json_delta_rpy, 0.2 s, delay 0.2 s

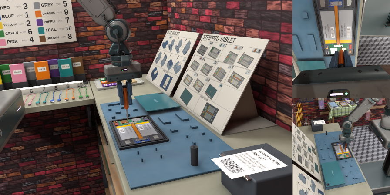R 496 159 93, 1 1 -100, -99 -11 -1, 15. Base. Camera 405 -748 359, 17 95 -28, 98 -19 -8

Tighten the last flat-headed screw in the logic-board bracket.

{"arm": {"position": {"x": -0.4, "y": 1.0, "z": -2.9}, "rotation": {"roll": -0.1, "pitch": 0.0, "yaw": -3.4}, "grip": 0.00}}
